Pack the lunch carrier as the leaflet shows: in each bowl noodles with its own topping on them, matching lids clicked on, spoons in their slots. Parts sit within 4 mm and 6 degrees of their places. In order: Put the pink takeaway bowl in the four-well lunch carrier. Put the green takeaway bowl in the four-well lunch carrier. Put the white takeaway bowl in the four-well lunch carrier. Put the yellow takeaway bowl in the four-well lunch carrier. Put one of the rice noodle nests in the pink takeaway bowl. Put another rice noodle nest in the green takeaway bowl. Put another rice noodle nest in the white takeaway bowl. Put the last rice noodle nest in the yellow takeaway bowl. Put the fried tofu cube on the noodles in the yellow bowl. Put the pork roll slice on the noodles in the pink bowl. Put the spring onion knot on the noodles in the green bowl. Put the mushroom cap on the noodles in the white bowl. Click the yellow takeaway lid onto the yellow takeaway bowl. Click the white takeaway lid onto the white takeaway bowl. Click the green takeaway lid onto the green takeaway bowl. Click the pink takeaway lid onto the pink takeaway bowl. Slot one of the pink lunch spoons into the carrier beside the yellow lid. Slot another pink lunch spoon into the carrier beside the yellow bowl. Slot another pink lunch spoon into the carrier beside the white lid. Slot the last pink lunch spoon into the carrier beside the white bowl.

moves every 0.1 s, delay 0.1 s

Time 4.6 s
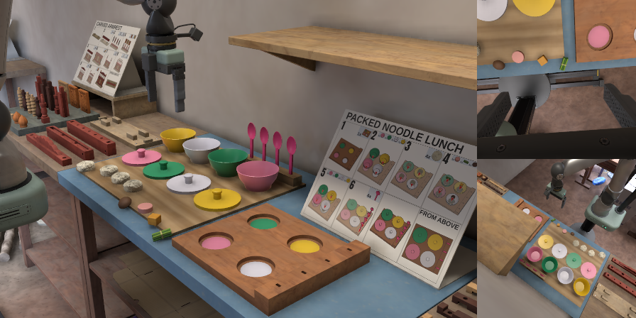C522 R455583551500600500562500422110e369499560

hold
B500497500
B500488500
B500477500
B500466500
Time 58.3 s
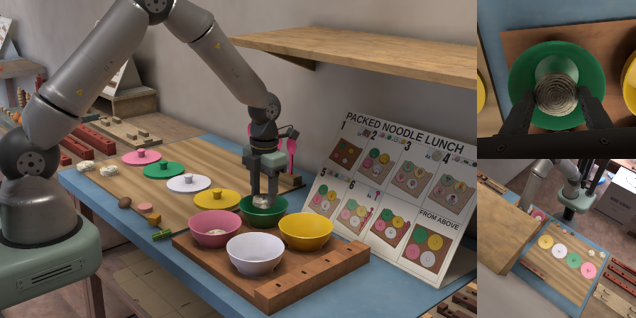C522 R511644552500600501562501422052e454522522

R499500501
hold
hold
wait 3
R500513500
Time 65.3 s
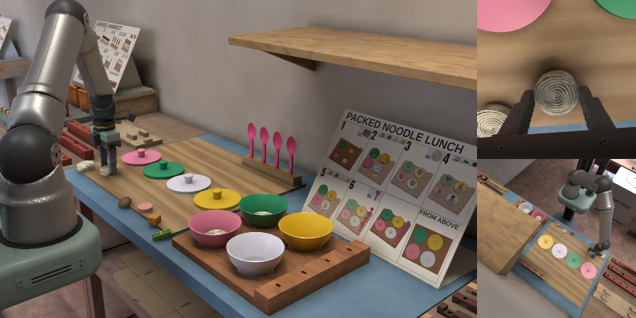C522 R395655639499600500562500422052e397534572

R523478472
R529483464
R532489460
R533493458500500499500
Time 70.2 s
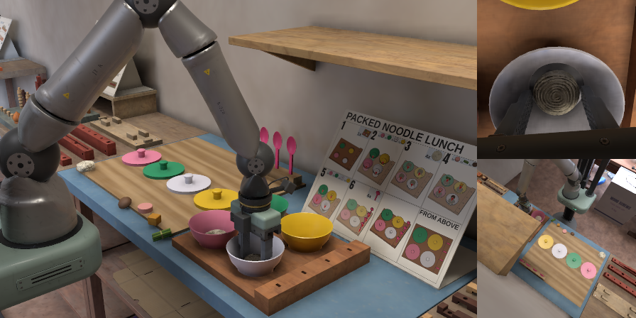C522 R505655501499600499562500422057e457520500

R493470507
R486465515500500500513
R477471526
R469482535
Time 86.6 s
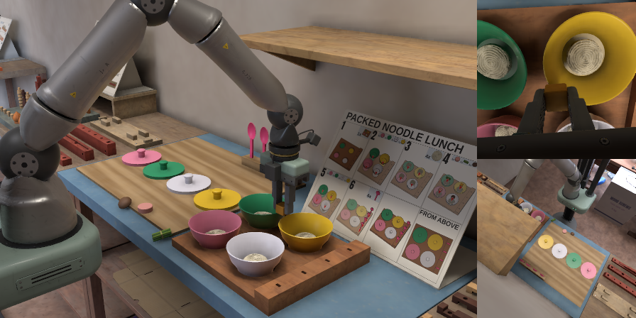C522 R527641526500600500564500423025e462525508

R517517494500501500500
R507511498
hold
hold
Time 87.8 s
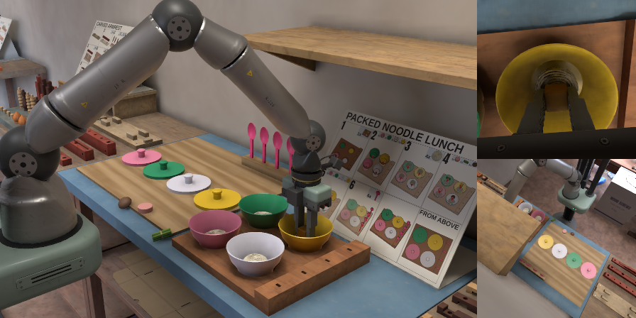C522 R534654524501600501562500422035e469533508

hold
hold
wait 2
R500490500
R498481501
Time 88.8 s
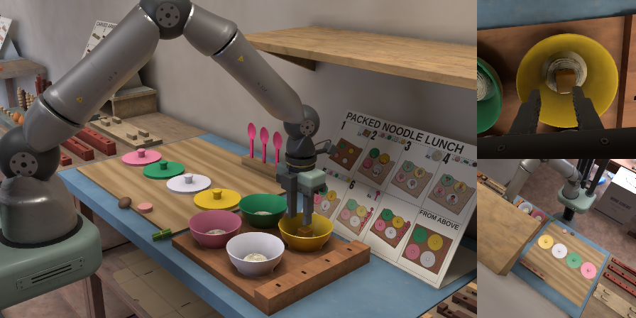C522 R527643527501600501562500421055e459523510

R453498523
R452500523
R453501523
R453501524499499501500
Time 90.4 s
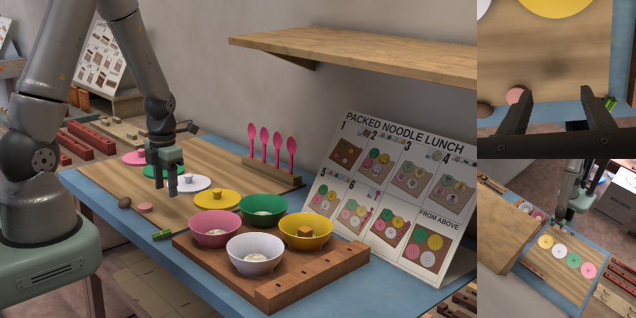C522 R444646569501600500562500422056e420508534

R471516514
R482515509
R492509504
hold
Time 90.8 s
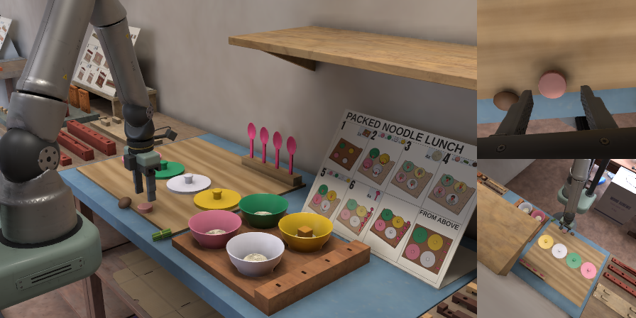C522 R433653575500600500562500422056e418511541

hold
hold
hold
hold
R500509501
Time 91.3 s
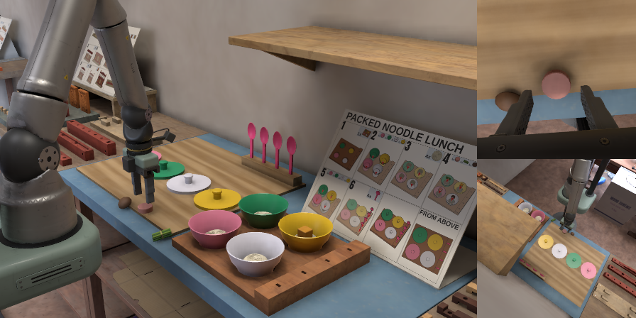C522 R433653575500600500562500422056e418511541

R500518501499500500500
R500519501
R500515500
R500509500
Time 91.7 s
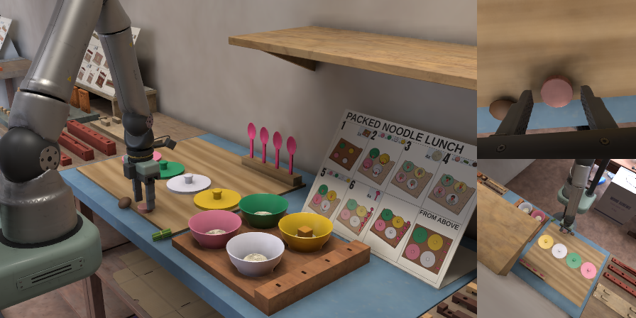C522 R433659575500600499562499422056e421516548

hold
hold
R500500500500500500480
hold
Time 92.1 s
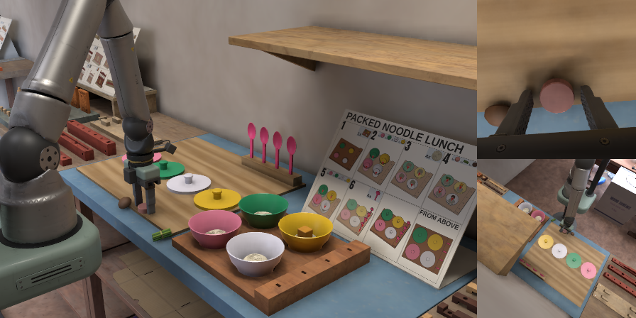C522 R433661575500600499562499422039e421517549

hold
hold
hold
hold
R501489499
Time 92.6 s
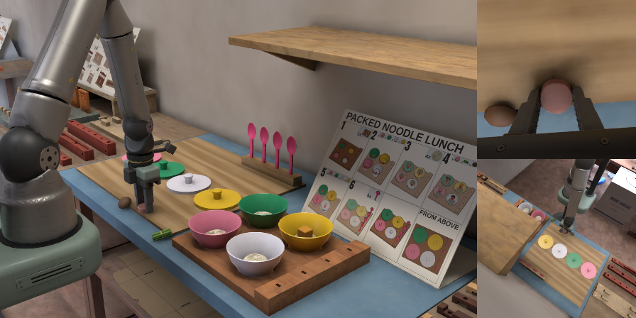C522 R433661575500600499562499422037e421517549

R504479496
R514474486
R525475477
R532478471
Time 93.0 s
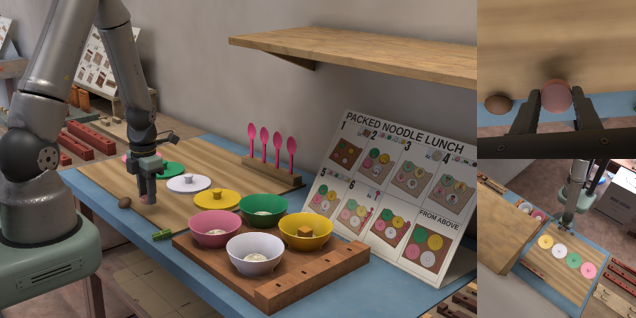C522 R441649568500600500562500422037e421509537

R535483468
R536487466
R537489465
R538490465
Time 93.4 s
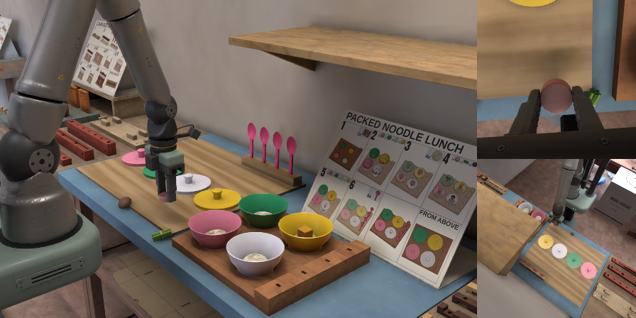C522 R455644554500600500562500422036e425506523

R538491466
R537494466
R537497465
R536502466
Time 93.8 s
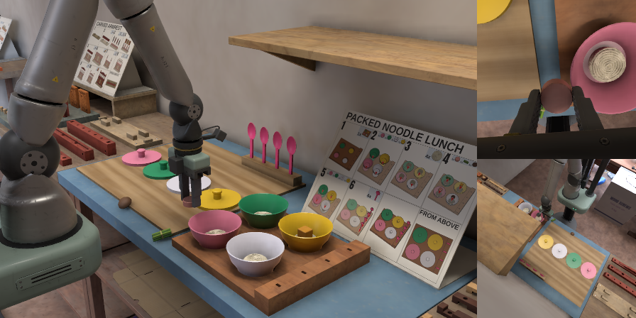C522 R471641539500600500562500422036e431505515

R533508470
R523514480
R512516489
R504510496
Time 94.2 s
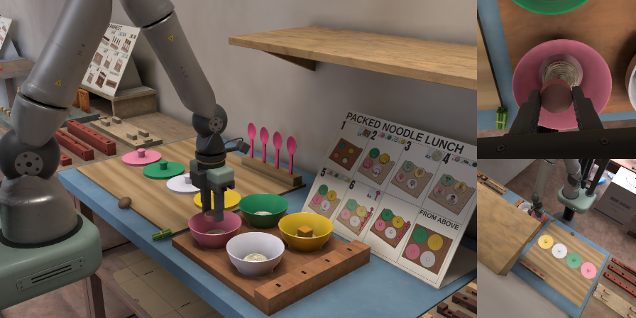C522 R482647529500600499562500422036e440509512

R501503499
hold
hold
R501507500
R501513500
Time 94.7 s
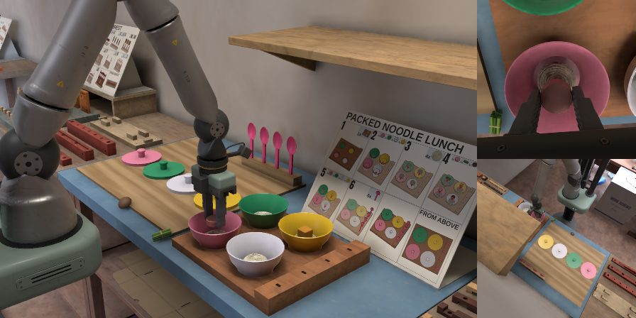C522 R482648529500600499562499422036e442510513

R500515500
R500512500
R500508500
R500504500501500500514
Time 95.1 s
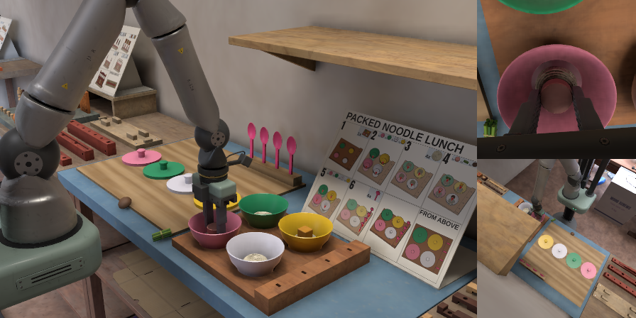C522 R482654529500600499562499422036e446513514

hold
R500500500
hold
hold
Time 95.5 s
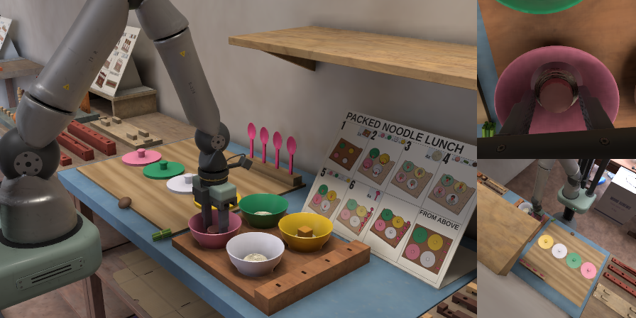C522 R482654529500600500562500422050e447514514

hold
R500491500
R498481500
R490474502499503501500
R481473504499506503484
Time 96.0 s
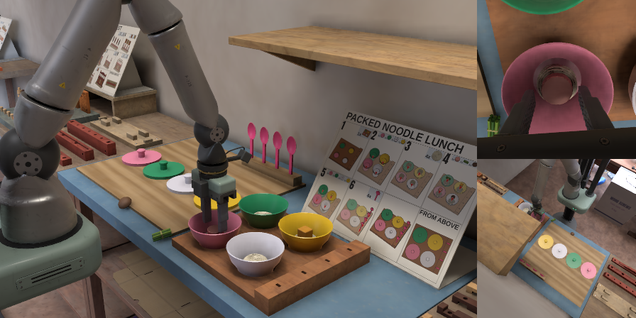C522 R480647529499600500561500421050e440509512

R470479508499509505500
R461489511499512507500
R458501513499514508500
R459510512500514509500
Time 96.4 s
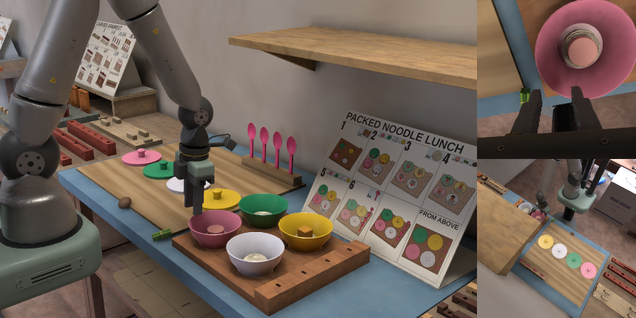C522 R462642535489599499543504410034e431505513

R465520512500513508500
R472526511500511507500
R479523508501507505500
R486515504501503502500
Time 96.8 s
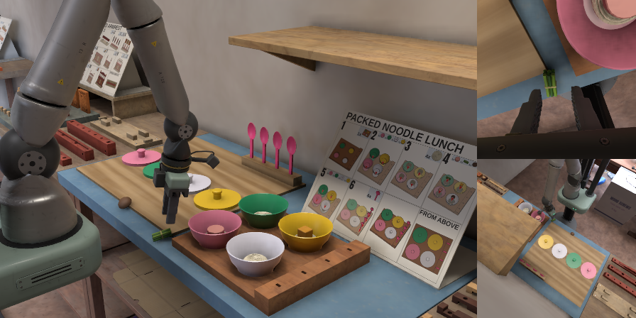C522 R452651539480598502530508405034e437509518

R493507501
R498502501
hold
hold
R499509502
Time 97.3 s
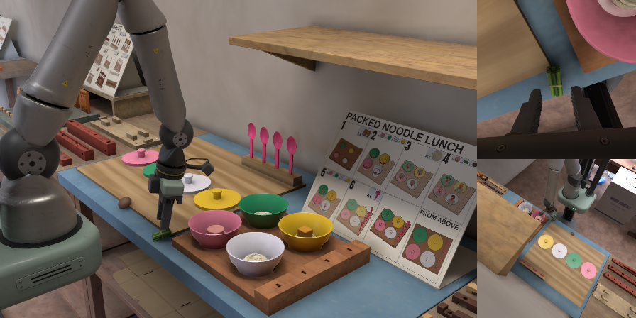C522 R450653539480598502530508405034e439510519

R498518503
R498519502499500500500
R497515500
R498509500
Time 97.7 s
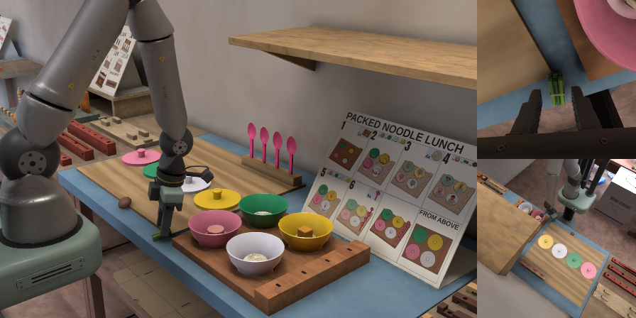C522 R449660540480598501530507405034e445515523

hold
hold
R500500500500500500479
hold
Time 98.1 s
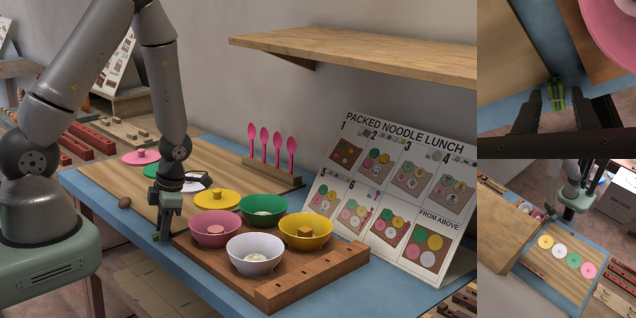C522 R449661540480598501530507405024e446516523

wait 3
R500500500500500500496
hold
hold
R501488501500499500500
R504476502500497500500
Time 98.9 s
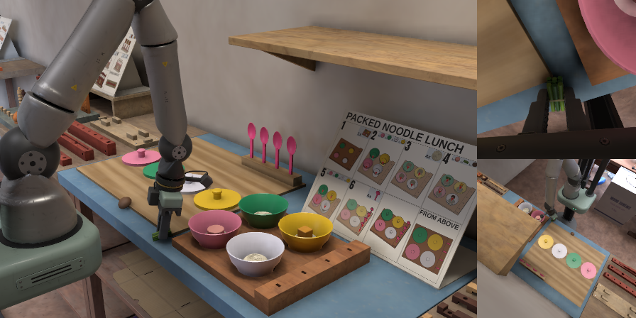C522 R449661540480598501530507405017e444514522

R511471504500491500500
R518472507499485501500
R518477507498483502500
R517483507498482502500
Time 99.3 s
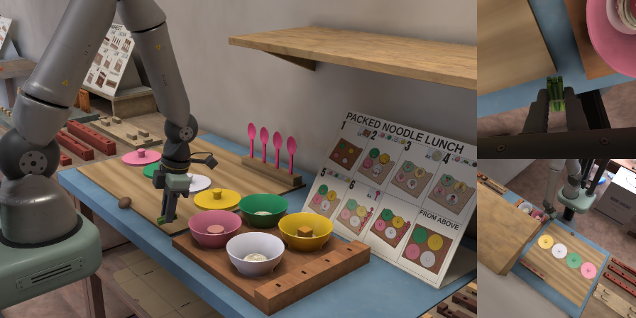C522 R455647542479598496548507413017e436509520

R517488506498481501500
R517489506498481501500
R517490506498481501500
R518492505498481501500
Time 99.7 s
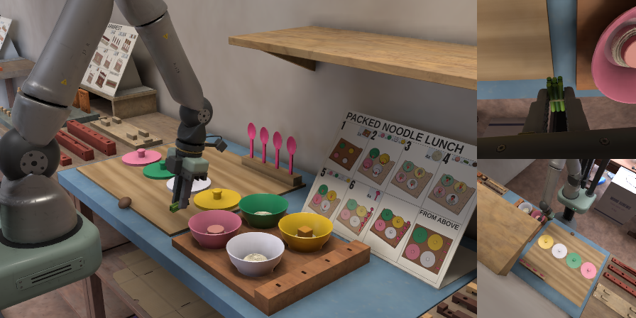C522 R462642545479597488568506427017e436509521

R518493504498481500500
R519494504498481500500
R520496504498481500500
R521497504498481500500
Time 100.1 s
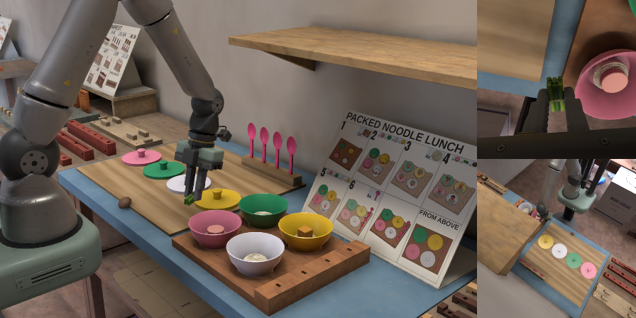C522 R470640547483596480587505450017e439511523

R520497504498481500500
R520498503498481500500
R521499503498481499500
R521499502498481499500
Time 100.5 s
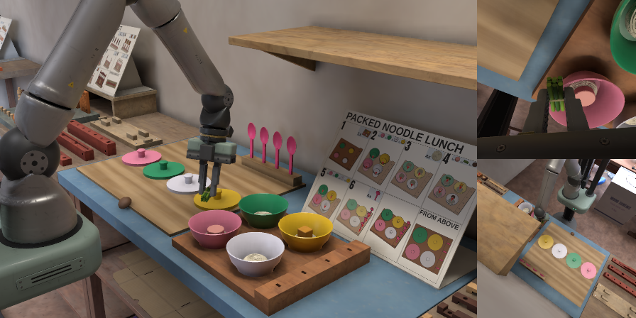C522 R479638548490596473597504478017e442514525

R520499503498481499500
R520499503498481499500
R520499503498481499500
R521500502498481499500
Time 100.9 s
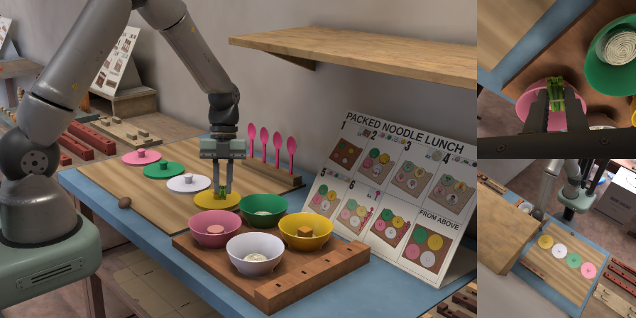C522 R488638549500595468600503507017e444516527

R521501502498481498500
R521502502499481498500
R521502503499481498500
R522503503498481498500
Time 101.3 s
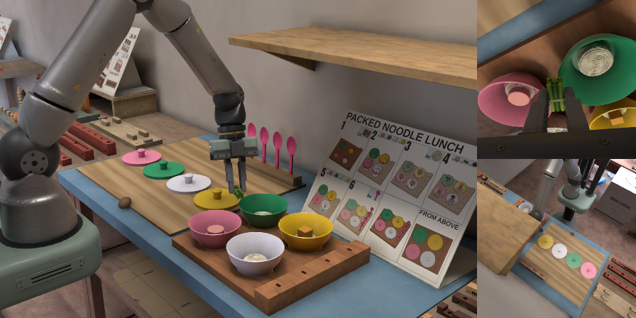C522 R499639550513594468592501539017e446518527

R524507503498481498500
R527511503499483498500
R522516503500488499500
R515519502500493499500
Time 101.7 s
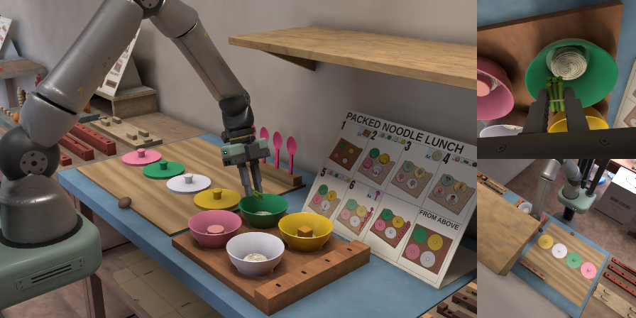C522 R509643552522593470580500560017e451522529

R507512501
R501504501
hold
R500500500
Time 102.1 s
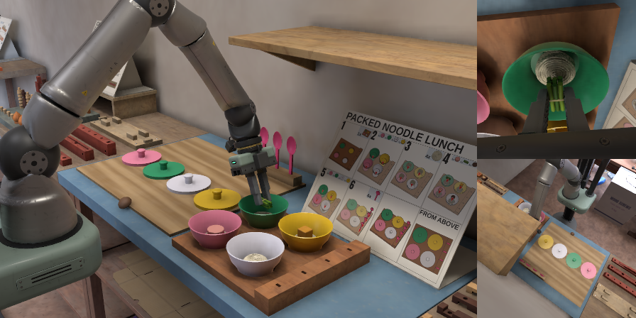C522 R511647552524593470578500562017e453524530

hold
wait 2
R501499500
hold
R500500500
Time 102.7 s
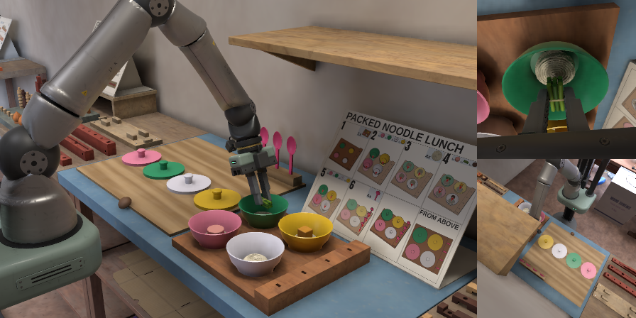C522 R511646552524593470578500562017e453524530

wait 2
R500507499
R499514499500500501500
R499516500
R500513500
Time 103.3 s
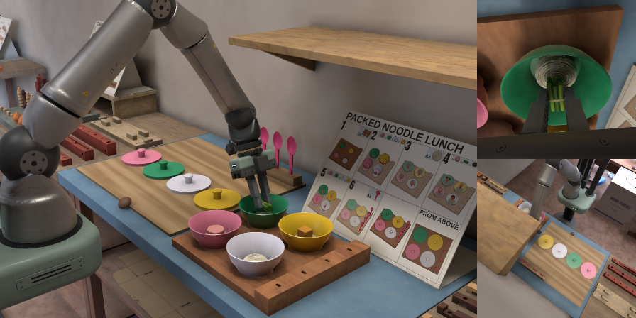C522 R511651552523593470578501562017e455527532

R500508500e505505500
R500504500500500500512
hold
R500500501
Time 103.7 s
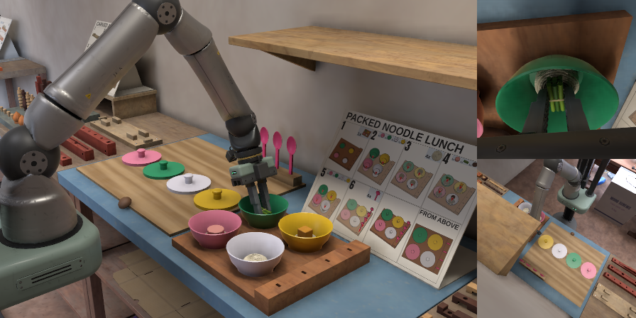C522 R511654552523593470578501562030e456528532

hold
hold
hold
R497490503
R493479506
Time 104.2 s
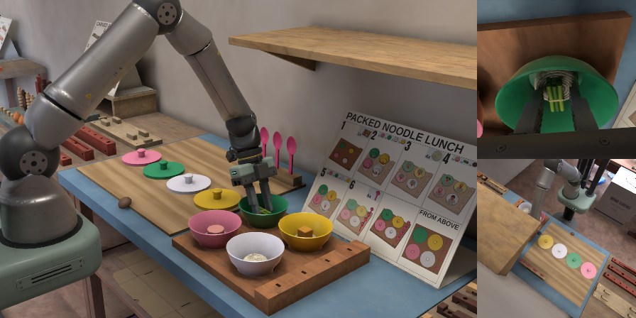C522 R511652552523593470578501562029e455527531

R483472510501502500500
R473470512503504501527
R462476513505508501500
R455487514507513502500
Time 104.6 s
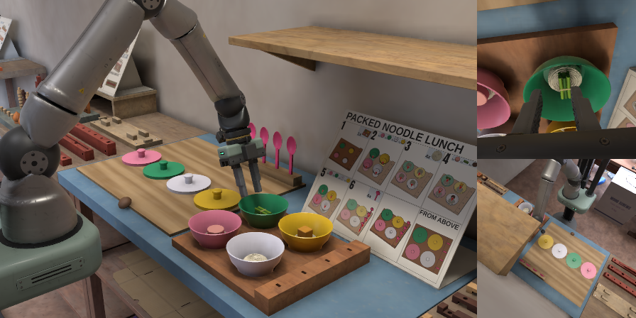C522 R499640557521594473582498557057e446518528

R454495514508514502500
R456499513509515501500
R456502512509516501500
R457503512509515501500
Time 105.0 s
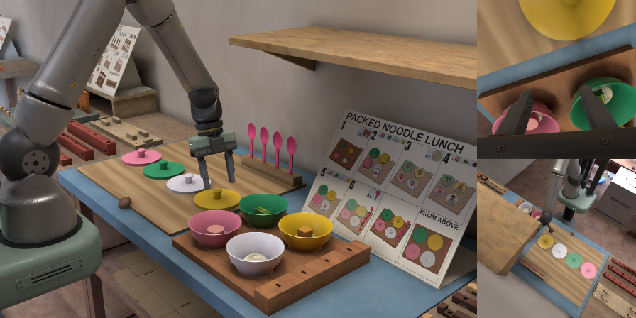C522 R479639563514597482593493536056e437512527

R457503512509515500500
R457503512509515499500
R457504513509515499500
R458504512509515498500
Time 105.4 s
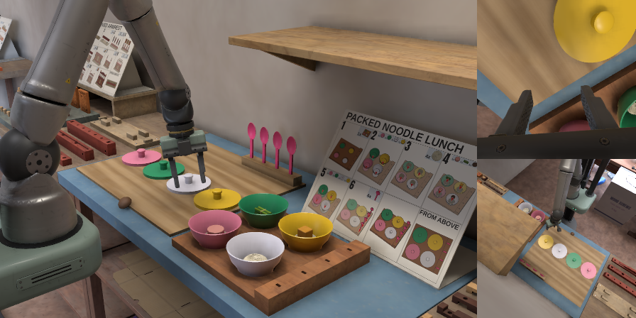C522 R460641569513599493599488512056e427508528

R458503512509515497500
R458503512509515497500
R459504512509515497500
R459505512508515496500
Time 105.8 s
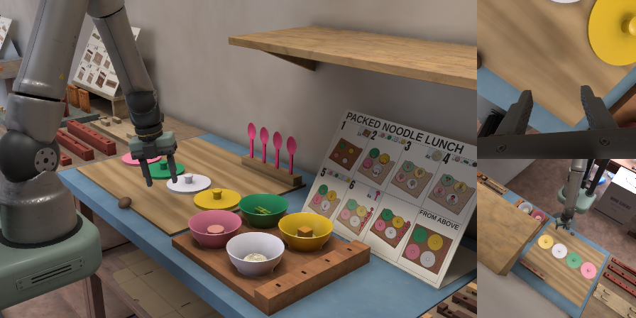C522 R442642574518598503598483487056e415505531

R458506512508515495500e465500514
R457508513507515495500e467503515
R458512514506512496500e465508521
R461516513504509497500e461511525
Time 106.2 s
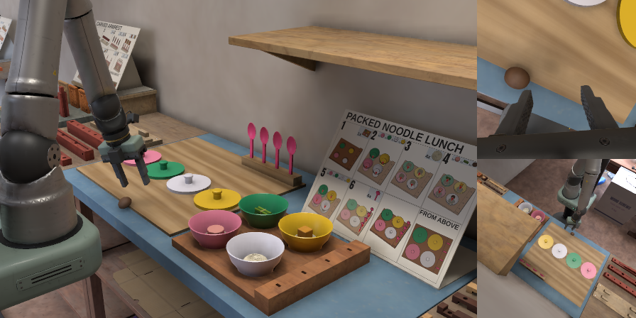C522 R423646580526596509591479466056e399507539

R472518510502506498500e465513524
R484517508
R493510504
hold
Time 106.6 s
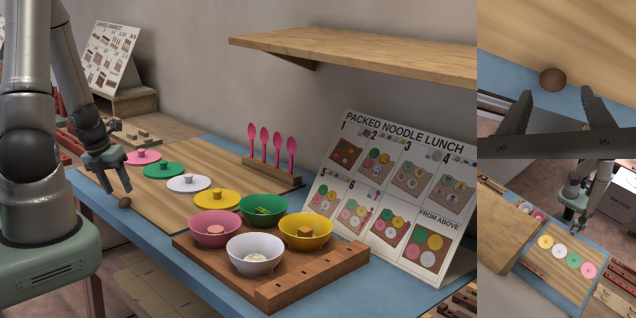C522 R415652584528595509589477461056e388512547

R500500500
hold
hold
hold
R503509502501500501500
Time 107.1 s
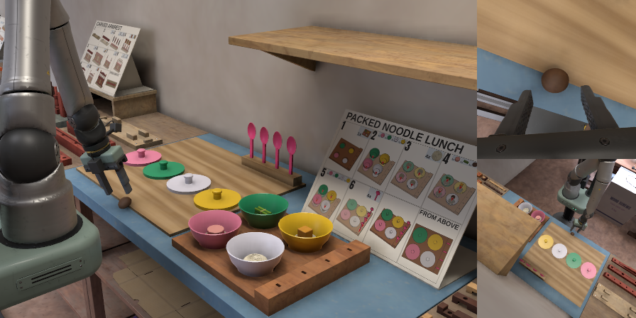C522 R415652584528595510589478461056e388512548

R505518504
R505520505
R504516503
R503509501
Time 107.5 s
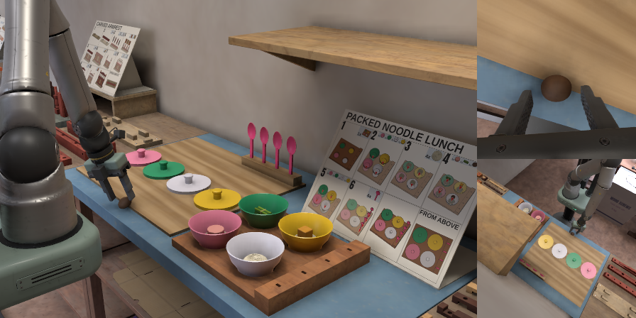C522 R417659585527596510589479460056e383519556

hold
hold
R500500500500500500477
hold
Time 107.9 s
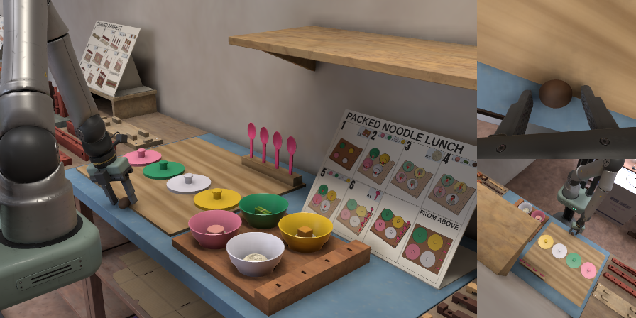C522 R417661585527596510589479460056e382519557

hold
hold
hold
hold
R501488499
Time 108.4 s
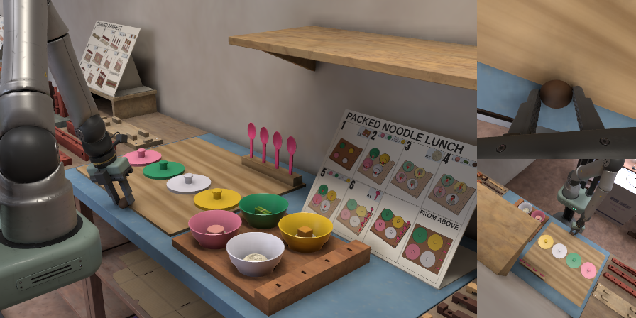C522 R417661585527596510589479460038e382519557

R505477495
R517474483499502501500
R527477473498503502500
R535481467498504503500
